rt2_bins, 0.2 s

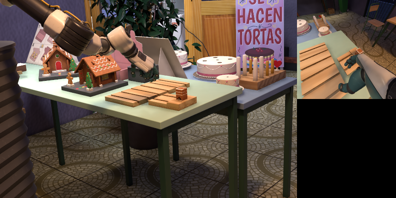R 407 -526 123, 45 30 -84, 22 -95 -23, 58, tips 15 10 125, 24 83 125, 6 83 125, -10 40 66, -22 39 59. Base. Camera -1221 -1080 536, 91 30 -29, 29 -95 -7

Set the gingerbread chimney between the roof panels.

0 128 112 127 115 135 151 99 128 128 128 128 128 128 128 128 128 128 128 128 128 128 128 128 128 128
